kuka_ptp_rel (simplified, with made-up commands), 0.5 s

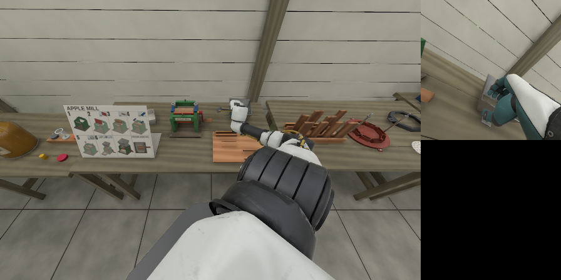R joints -13 55 75 -7 -37 89, 390 -701 881, 25 -27 -93, 51 -78 36, 35, tips 15 22 124, 21 72 125, 4 72 125, -13 72 122, -28 75 109. Torso joints 399. Base. Head -50 51. Camera 44 -65 1495, 39 -48 -79, -77 -64 1

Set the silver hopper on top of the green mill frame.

PTP_REL {A1 -6.96, A2 5.62, A3 -0.89, A4 1.20, A5 0.45, A6 6.98}
GRIP(35.8)
